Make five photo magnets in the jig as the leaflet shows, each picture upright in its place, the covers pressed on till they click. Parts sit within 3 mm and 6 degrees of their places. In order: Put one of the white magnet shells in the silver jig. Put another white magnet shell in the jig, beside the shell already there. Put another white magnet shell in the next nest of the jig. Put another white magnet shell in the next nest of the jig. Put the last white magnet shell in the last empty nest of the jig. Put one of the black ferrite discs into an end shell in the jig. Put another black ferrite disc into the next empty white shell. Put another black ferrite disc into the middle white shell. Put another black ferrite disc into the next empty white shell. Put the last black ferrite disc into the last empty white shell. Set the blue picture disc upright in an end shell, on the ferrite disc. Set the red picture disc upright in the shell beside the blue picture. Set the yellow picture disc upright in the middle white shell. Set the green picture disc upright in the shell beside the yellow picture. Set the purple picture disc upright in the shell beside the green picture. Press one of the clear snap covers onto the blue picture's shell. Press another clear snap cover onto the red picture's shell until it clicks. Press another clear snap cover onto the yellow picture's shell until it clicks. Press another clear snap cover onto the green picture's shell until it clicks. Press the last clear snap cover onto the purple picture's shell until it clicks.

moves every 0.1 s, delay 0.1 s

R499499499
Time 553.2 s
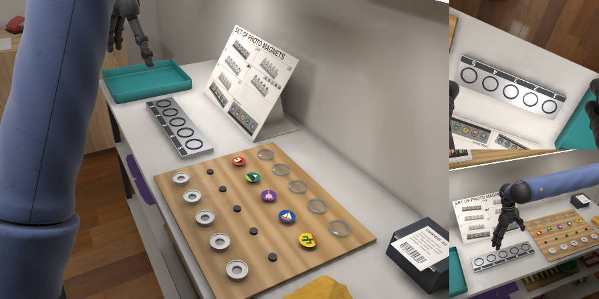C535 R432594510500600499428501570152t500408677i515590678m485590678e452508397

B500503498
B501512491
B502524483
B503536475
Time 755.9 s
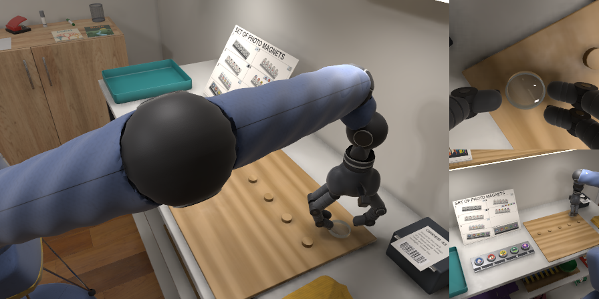C535 R571658400500600500400500508047t500464658i515534660m485534660e488552328

hold
R499504501
R500509501
R500509500
R499506500
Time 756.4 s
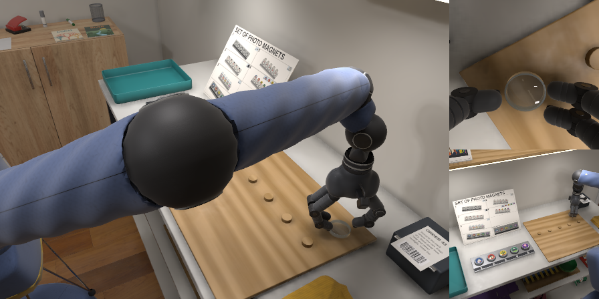C535 R571660400500600500400500508047t500464658i515534660m485534660e489553328

R498502500
hold
hold
Rt500503500i500496500m500496500
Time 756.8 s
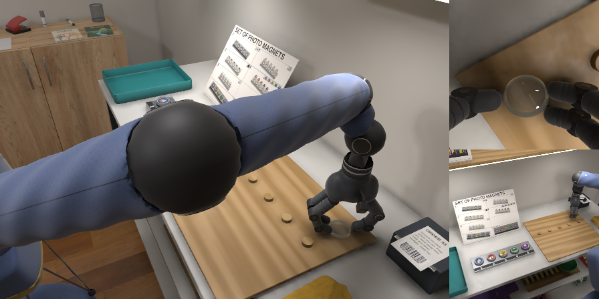C535 R571662400500600500400500508047t500464658i515534660m485534660e489554328

Rt500504500i500495500
Rm500496500
Rt500506500i500495500m500496500
Rt500502500i500499500m500499500
R499499501t500504499i500498499m500498500
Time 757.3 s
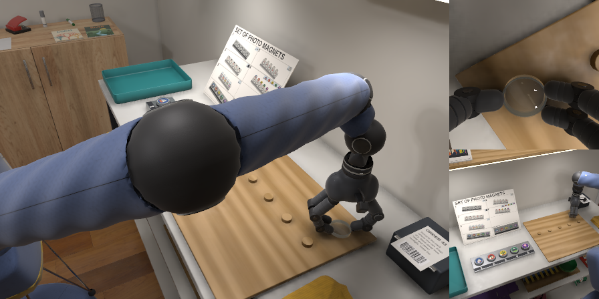C535 R571662400500600500400500508041t500467659i515530661m485531660e489554328

Rt500505498i500496498m500496499
Rm500496498
Rt500506497i500495498
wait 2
R498491500
R497482502
R489474509
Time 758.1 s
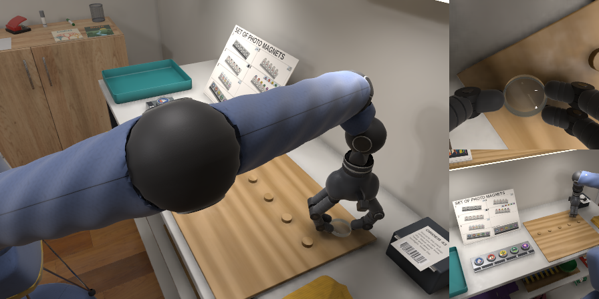C535 R571660400500600500400500508041t500467659i515531660m485531660e489554328

R480472518e494485509
R471477527
R465485533
R462492535500499501500
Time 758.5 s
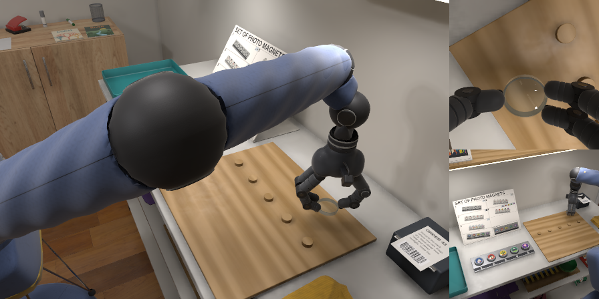C535 R562650409501600500400501508041t500467659i515531660m485531660e485547330

R462496535e500495511
R461498535
R460497536
R461498536
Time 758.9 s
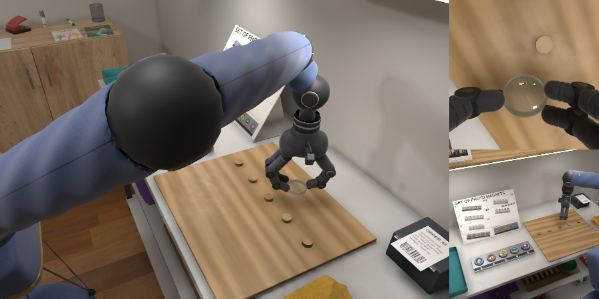C535 R545649425501600500400501507041t500467659i515531660m485531660e484544333

R462499536e502497517
R461499535e501496518
R461498536500499500500e502497519
R462499535e502499520
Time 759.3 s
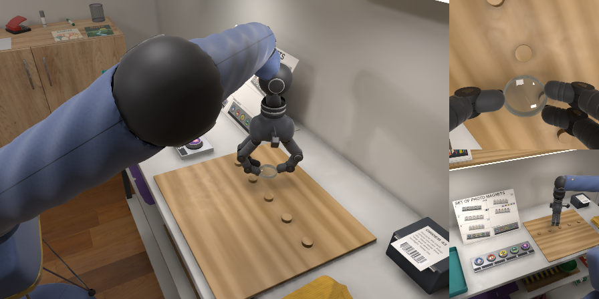C535 R529649441501600499400501507041t500467659i515531660m485531660e484542341

R461499536501499501500e502499521
R461499535e502499522
R462498535e502498524
R461499536e501499527
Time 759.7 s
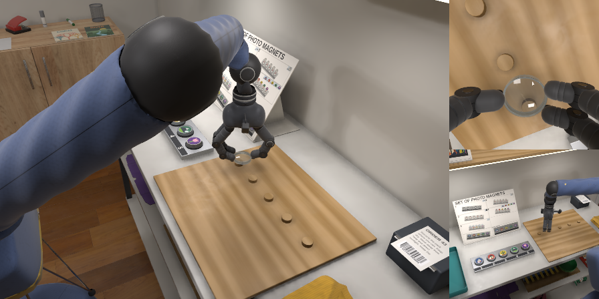C535 R512649456501600500400501506041t500467659i515531660m485531660e484539350

R461499536e501499528
R462499535e500500528
R462498535500499501500e499500530
R462499535e499500531
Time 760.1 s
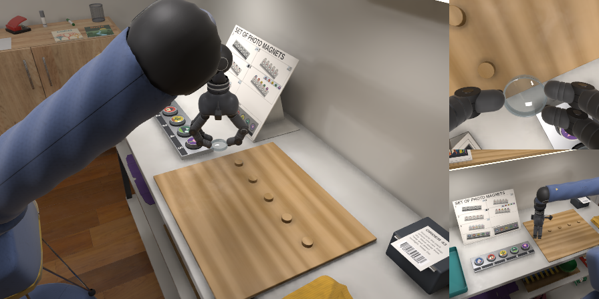C535 R496649472501600500400501506041t500467659i515531660m485531660e484538364

R462500535e498500531
R466505531e499503529
R471509526
R483511516
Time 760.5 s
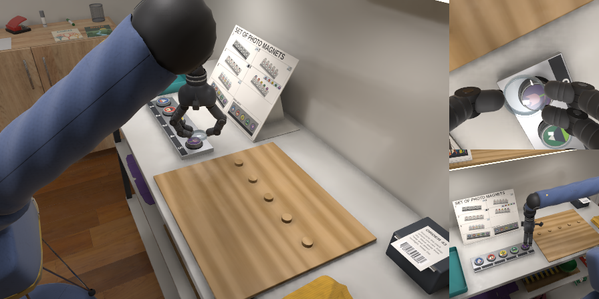C535 R480651487500600499400500505041t500467659i515531660m485531660e482537378

R492511507501499500500
R497507501
hold
hold
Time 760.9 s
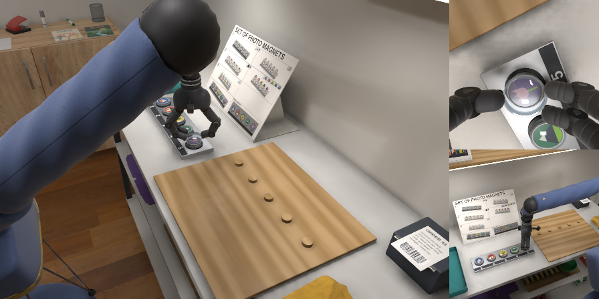C535 R477655490500600500400500504041t500467659i515531660m485531660e483539383

hold
R499502501
R498505501
R498506500
R499504500
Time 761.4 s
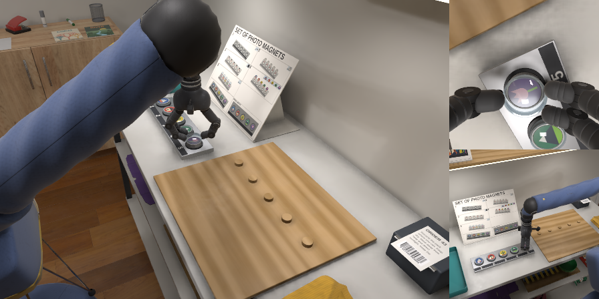C535 R477656490500600500400500504041t500467659i515531660m485531660e484540383

R499502500
hold
hold
hold
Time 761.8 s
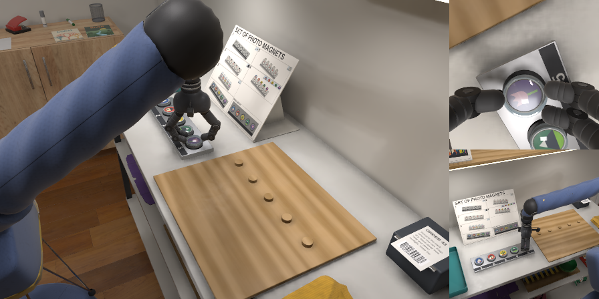C535 R477658490500600500400500504041t500467659i515531660m485531660e485541384

R499503500t500508497i500493497m500494498
R499508500m500493498
R499509501
R499511501
hold
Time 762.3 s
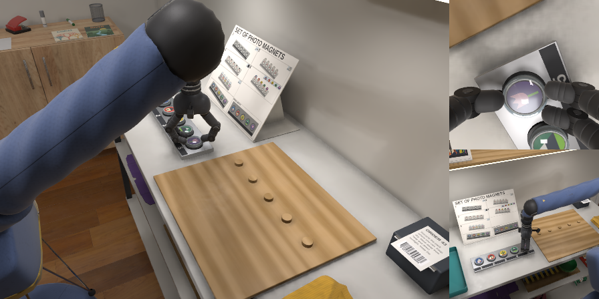C535 R477659490500600500400500504041t500467658i515531659m485531659e485542384

R500509500
hold
R499508500
R499507500
R499503500
R499499500t500507499i500494499m500495499e499498500
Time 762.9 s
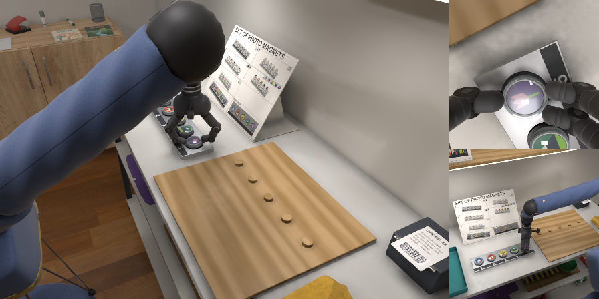C535 R477660490500600500400500504042t500467657i515531659m485531659e486543384

R499499500t500502500i500498500m500498500
R499499500t500499500i500501500m500501500
Rt500497499i500502499
Rt500498499
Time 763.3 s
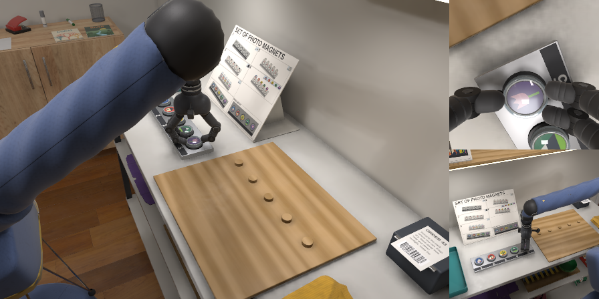C535 R477659490500600500400500504042t500467658i515531660m485532660e485542384

Rm500501500
R498498500m500501500
R498493500
R499486501
